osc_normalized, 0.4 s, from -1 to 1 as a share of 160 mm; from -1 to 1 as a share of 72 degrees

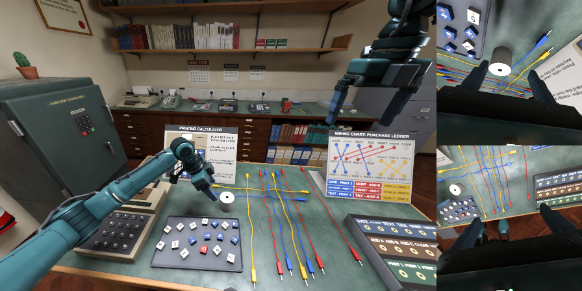R 462 -295 1197, 0 0 -100, 0 -100 0, 110. L 510 54 897, 12 -42 -90, 98 20 4, 76. Base. Camera 119 6 1316, 86 6 -51, 7 -100 0

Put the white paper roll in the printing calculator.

[0.000, 0.000, 0.000, 0.000, 0.000, 0.000, -1.00, -0.024, -0.090, -0.189, -0.228, -0.003, -0.126, -0.38, 0.000, 0.000, 0.000]
